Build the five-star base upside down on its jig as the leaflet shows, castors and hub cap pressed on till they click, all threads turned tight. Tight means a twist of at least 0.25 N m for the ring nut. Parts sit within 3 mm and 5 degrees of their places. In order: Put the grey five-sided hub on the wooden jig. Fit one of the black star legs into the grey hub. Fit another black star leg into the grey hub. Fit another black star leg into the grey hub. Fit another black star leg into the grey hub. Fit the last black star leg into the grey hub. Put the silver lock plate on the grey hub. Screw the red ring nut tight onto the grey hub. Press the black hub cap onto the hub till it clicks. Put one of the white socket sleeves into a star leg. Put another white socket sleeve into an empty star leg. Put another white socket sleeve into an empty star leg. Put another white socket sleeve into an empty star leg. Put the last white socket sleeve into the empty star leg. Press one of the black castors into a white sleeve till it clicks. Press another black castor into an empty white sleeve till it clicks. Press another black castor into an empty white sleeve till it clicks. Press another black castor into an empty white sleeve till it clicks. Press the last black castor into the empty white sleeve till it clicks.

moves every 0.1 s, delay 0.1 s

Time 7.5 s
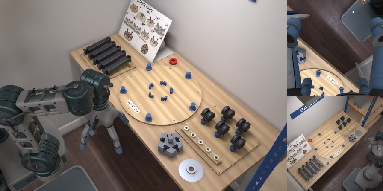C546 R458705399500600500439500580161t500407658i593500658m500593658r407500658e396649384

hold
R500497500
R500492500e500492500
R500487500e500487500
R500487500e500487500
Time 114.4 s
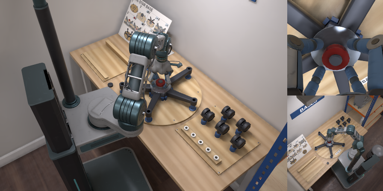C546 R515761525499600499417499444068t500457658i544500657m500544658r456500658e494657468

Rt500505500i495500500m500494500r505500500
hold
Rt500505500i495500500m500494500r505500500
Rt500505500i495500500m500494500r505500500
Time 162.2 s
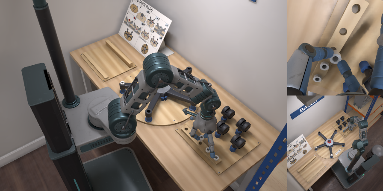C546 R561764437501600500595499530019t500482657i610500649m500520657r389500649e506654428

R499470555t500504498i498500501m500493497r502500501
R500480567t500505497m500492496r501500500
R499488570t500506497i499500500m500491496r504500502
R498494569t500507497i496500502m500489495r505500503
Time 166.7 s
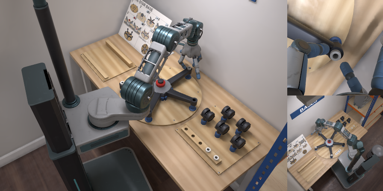C546 R559756556501600500595499530038t500472658i623500639m500528658r377500639e518671499

R503469458
R505481442
R506494433
R505502432
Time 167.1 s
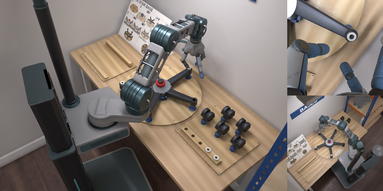C546 R560744540501600500595499530038t500472658i624500638m500528658r376500638e515662485

R505507433e494490453
R505509433
R505510432
R505511433
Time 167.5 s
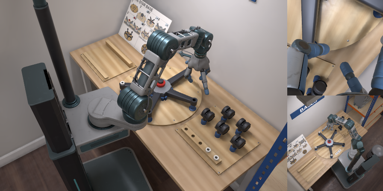C546 R562746511501600500595499530038t500472658i624500638m500528658r376500638e512656465

R506511433
R506511432
R505511432
R505511433
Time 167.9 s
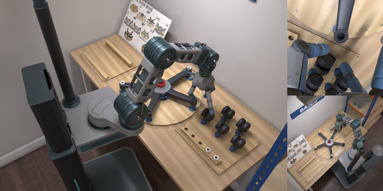C546 R565751483500600500595500530038t500472658i624500638m500528658r376500638e509653449

R505511433
R506511433e497504468
R505512433
R505512435
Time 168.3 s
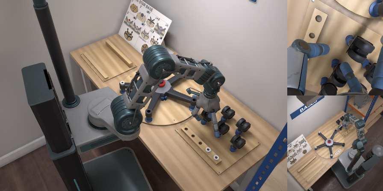C546 R567756454500600500595500530038t500472658i624500638m500528658r376500638e507653436

R505513442
R504513451
R502512466
R502510480
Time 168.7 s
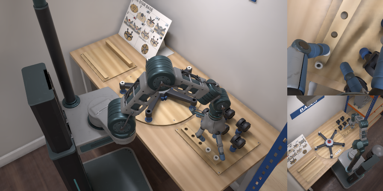C546 R568762429500600501595500530038t500472658i624500638m500528658r376500638e508656425

R501506492
hold
R500500500
hold
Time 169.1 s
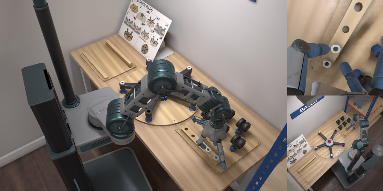C546 R569764424500600500595500530038t500472658i624500638m500528658r376500638e510657422

R500501500
R500506501
R499512502
R500517502
R500518501
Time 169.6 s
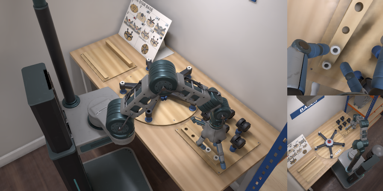C546 R569767424500600500595500530038t500472658i624500638m500528658r376500638e511658423

R499517500
R500513500
R500507500
R500502500
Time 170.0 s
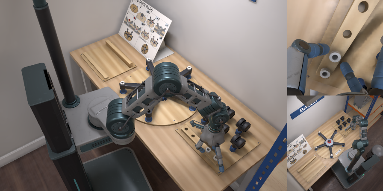C546 R569774425500600500595500530038t500472658i624500638m500528658r376500638e514661423

hold
hold
Rt500505500m500495500
hold
Rt500506500m500495500
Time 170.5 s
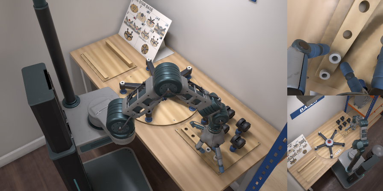C546 R569774425500600500595500530036t500473658i624500638m500527658r376500638e515661423

Rt500506500m500495500
Rt500506500m500495500
Rt500506500m500495500
Rt500501499m500497500
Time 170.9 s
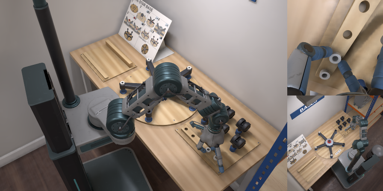C546 R569774425500600500595500530022t500480658i624500638m500521658r376500638e515661423

Rt500504497i499500500m500495497
Rt500507496i497500503m500490495r503500503
Rt500509496i493500506m500489494r507500506
R500499500t500510496m500488494r507500506
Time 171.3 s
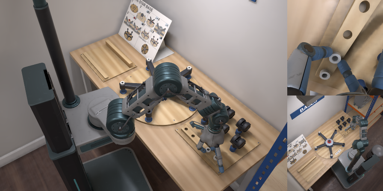C546 R569774424500600500595500530022t500480658i623500639m500520658r377500639e515661423

R500491500i493500505m500487494r507500506
R500481501i493500505r507500505
R499468506i493500505r507500505
R498461513t500506497i493500505m500491496r506500504
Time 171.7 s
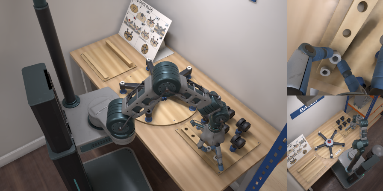C546 R569771425500600500595500530019t500482657i615500646m500519657r385500646e513659423

R496461530t500505498i493500505m500493497r506500504e480486511
R493466548i493500504m500491496r505500503e483489517
R491476559t500506497i494500503m500490495r505500503
R491486563t500507497i496500502m500488495r504500502
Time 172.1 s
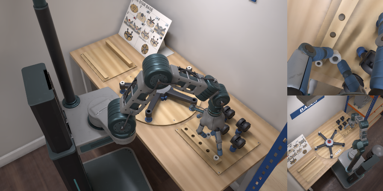C546 R567755436501600500595499530019t500482657i606500652m500520657r393500651e505653427

R491493565t500508496i495500503m500487494r504500502
R490496565i495500503r504500502
R490498565r504500502
R490500564i498500501r504500502
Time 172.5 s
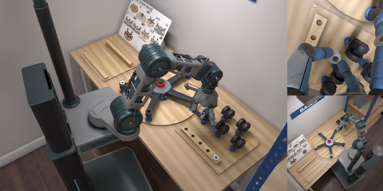C546 R563751463500600500595500530018t500482657i600500655m500519657r397500653e504651439

R492502557
R493503548m500488494r503500501
R495505533
R497506519
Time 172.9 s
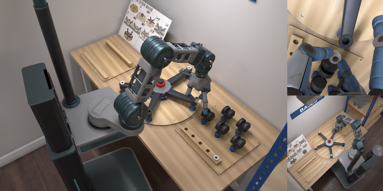C546 R560751488500600499595500530018t500482657i598500656m500519657r401500655e507652451

R499504508t500506497m500489495
Rt500504499m500493497r499500500
R500500500t500503499i504500497m500494497r495500498
Ri507500496r493500496
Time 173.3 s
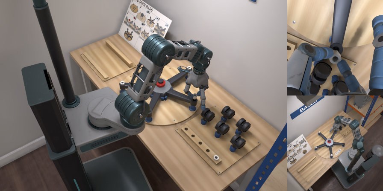C546 R559753493500600500595500530019t500482657i598500656m500520657r402500656e508653455

R500501500i508500496r493500496
R500504500i506500497r494500497
R500508501501500500500
R500511501
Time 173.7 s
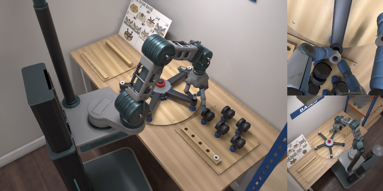C546 R559754493500600500595500530019t500481658i606500652m500520657r395500652e508653455

R500512500i502500499r498500499
R500512500e504507501
R500512500
R500507500
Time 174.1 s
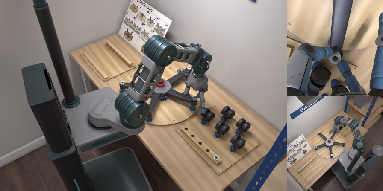C546 R559759493500600501595500530019t500481658i608500650m500520657r392500650e510655456

Ri502500499r499500499
hold
Ri502500498
Rt500503499i502500498m500496499r501500500
Rt500501500i500500499m500499500r501500500
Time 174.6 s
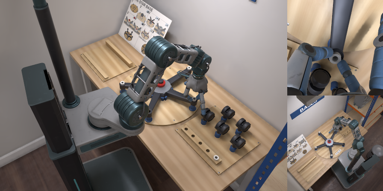C546 R559760493500600501595499530019t500481658i611500649m500520657r390500649e510656456

Rt500499500i499500501m500501500
R500501500t500497500m500503500r499500500
Rt500495500m500505500r499500500
Rt500490500i506500496m500509500r493500496
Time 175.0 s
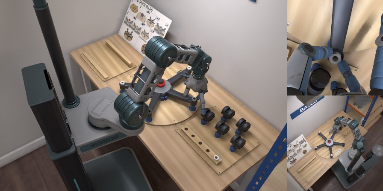C546 R559760493500600501595499530023t500480658i611500649m500521658r391500649e510656456

Ri510500492m500508500r490500492
Rt500496500m500504500r489500491
hold
Ri505500495m500499500r495500495
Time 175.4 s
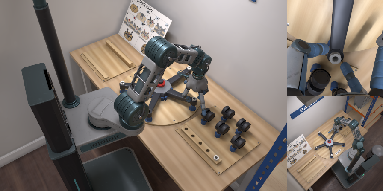C546 R559761493500600501595499530040t500471658i618500643m500529658r382500643e510656456

R500498500
R500492500r498500498
R500484498499500500500
R502475490i501500499
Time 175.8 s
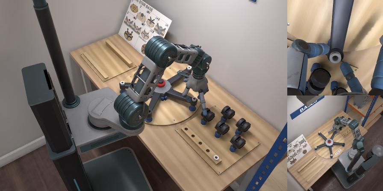C546 R559759493500600501595499530039t500471658i623500639m500529658r377500639e510655455

R505470479
R509478461
R512491447
R514501439
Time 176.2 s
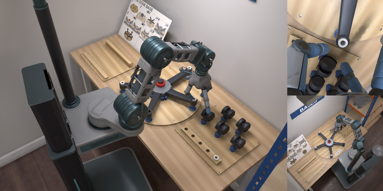C546 R561749484501600500595499530039t500471658i624500638m500528657r376500638e506652449

R514506438
R513510439
R513513440
R514514440
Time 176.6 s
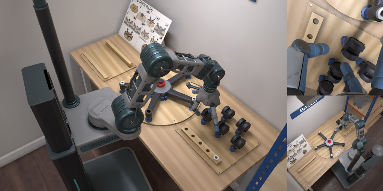C546 R566751459500600500595500530039t500471658i624500638m500528657r376500638e506652438

R514514440e509510474
R513514440e509512473
R512515442
R512515449
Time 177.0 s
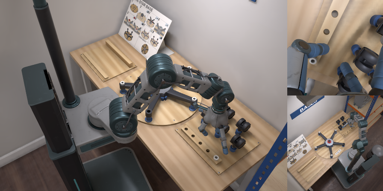C546 R572757433500600500595500530038t500471658i624500638m500528657r376500638e509656427

R510514459
R506512472
R503510484
R502506493
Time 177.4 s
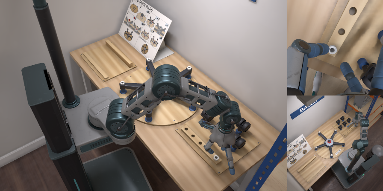C546 R576763415500600501595500530038t500471658i624500638m500528657r376500638e514661419

hold
hold
hold
hold
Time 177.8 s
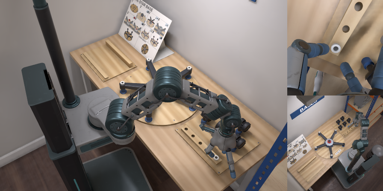C546 R576764413500600500595500530038t500471658i624500638m500528657r376500638e515661418

R500506501
R499513502
R499518502
R500518502
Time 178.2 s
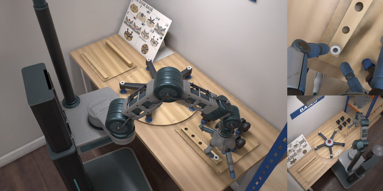C546 R576767414500600500595500530038t500471658i624500638m500528657r376500638e516662418

R500516501
R500513500
R499507500
hold
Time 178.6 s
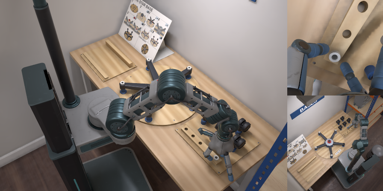C546 R576774414500600500595500530038t500471658i624500638m500528657r376500638e519665418

hold
R500500500
Rt500506500m500495500
hold
Rt500506499m500495500
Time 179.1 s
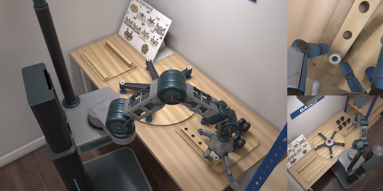C546 R576774414500600500595500530036t500473658i624500638m500528658r376500638e519665418

Rt500506499m500495500
Rt500506500m500495500
Rm500495500
Rt500499500m500495500
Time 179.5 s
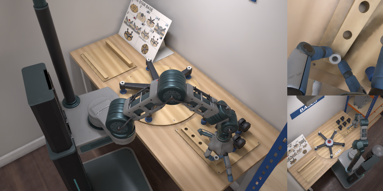C546 R576774414500600500595500530023t500480658i624500638m500521658r376500638e519665418

Rt500503498m500496498
Rt500507496i498500502m500492495r504500504
Rt500509496i494500506m500489494r507500506
R500498500t500509496i493500506
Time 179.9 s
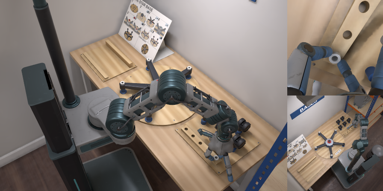C546 R576774414500600500595500530022t500480658i624500639m500520658r377500639e519665418

R500491500t500510496i492500506m500487494r507500505
R500480501i493500506r507500505
R496467503i493500505r507500505
R491458507t500505498i493500505m500492496r507500505
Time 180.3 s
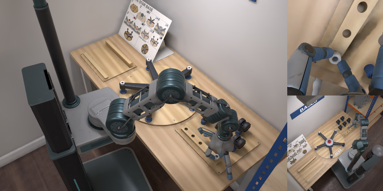C546 R576771414500600500595500530018t500482657i615500646m500520657r386500646e517663418

R477457518t500504499i496500503m500493497r507500505
R463462529t500505498i496500502m500491496r507500504e457475508
R453473536t500506497i498500501m500490495e453477508
R448483538t500507497m500489495r504500502e454481507
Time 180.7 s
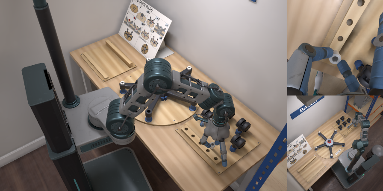C546 R567754421501600500595499530019t500482658i608500651m500520657r394500652e503653421

R447492540t500508496i496500502m500488494r505500502
R446497541i495500503r505500502
R446500541i495500503r505500502
R446501541i496500502
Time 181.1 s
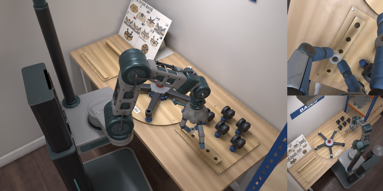C546 R545749438501600499595499530018t500482657i604500653m500520657r400500654e484646424

R446502541
R446502541
R446502541t500507497i498500501
R447503541e489500495
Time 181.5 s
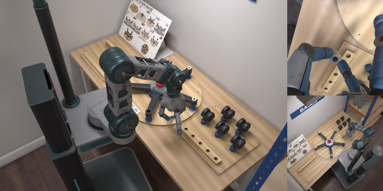C546 R523749455501600499595499530018t500483657i600500655m500520657r402500655e471644423

R452505537e495500501
R456507533
R470508524
R484508514
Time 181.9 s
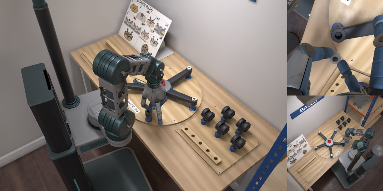C546 R503751470501600499595499530018t500482657i599500655m500520657r402500655e468644422

R491505506
Rt500505498i499500500m500492497
Rt500503499i502500499m500495498r497500499
Ri505500497r494500497
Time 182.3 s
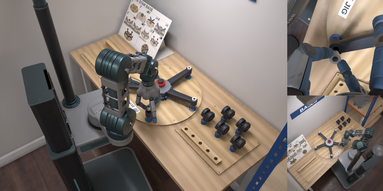C546 R498753474501600499595499530019t500482657i599500656m500520657r402500655e470644423

Ri507500496r492500496
R500504501500500501500i507500496r493500496
R500509502
R500511501
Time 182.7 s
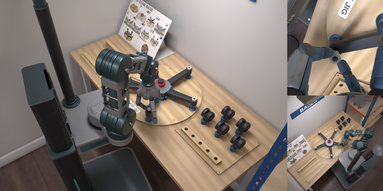C546 R498753474500600500595500530020t500482658i605500652m500520657r395500652e470644424

R500511500501500500500
R500512500i502500499r498500499
R500512500
R500507500
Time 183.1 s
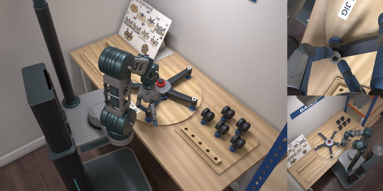C546 R499758474500600500595500530020t500482658i607500651m500520657r393500650e472645427

R500502500
Rt500504498
hold
Rt500503498m500495498
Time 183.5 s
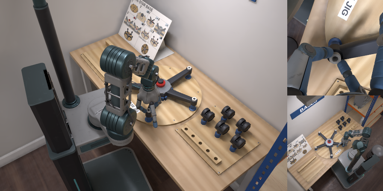C546 R499760474500600501595500530019t500482658i609500650m500520657r391500650e473645428

Rt500492503i497500502m500506503r503500502
Rt500476507i493500504m500527507r507500504
Rt500441504i488500506m500558504r512500506
Rt500438498i488500506m500562499r512500506
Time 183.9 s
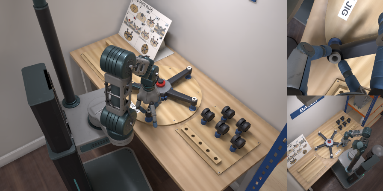C546 R499760474500600501595500530036t500472661i606500652m500527661r394500651e473645428

Ri491500504m500543496r509500504
Rt500479494m500526493
hold
hold
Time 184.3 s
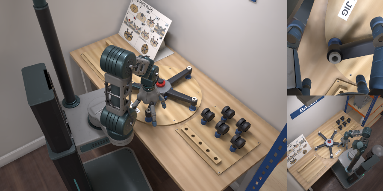C546 R499760474500600501595500530158t500411659i595500657m500587660r405500657e473645429

R501492500500499500500t500505499i493500500m500496499r507500500
R504484500499498499500t500511500i488500500m500488500r513500501
R519482499499495499500t500511500i488500500m500488500r512500500
R536484499500492500500t500511500i489500500m500489500r512500500
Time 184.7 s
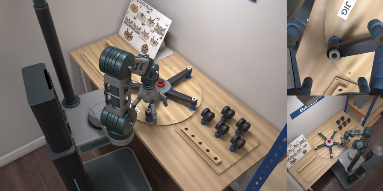C546 R499757474500600500595500531155t500414658i588500658m500587658r413500658e472645426

R552488499500492500500t500511500i489500500m500489500r511500500
R560492498500494500500t500511500i489500500m500489500r511500500
R564495498499495500500t500511500i489500500m500489500r511500500
R565497499499495499500t500511500i489500500m500489500r511500500
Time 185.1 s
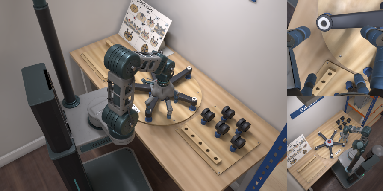C546 R519752473500600501591500541126t500428658i574500658m500573658r427500658e478645430

R565498499500495499500t500511500i489500500m500489500r511500500e536514516
R565499498500496499500t500511500i489500500m500489500r511500500e538515515
R564501497500496499500t500511500i489500500m500489500r511500500e541516515
R564502500500495499500t500512500i488500500m500489500r512500500
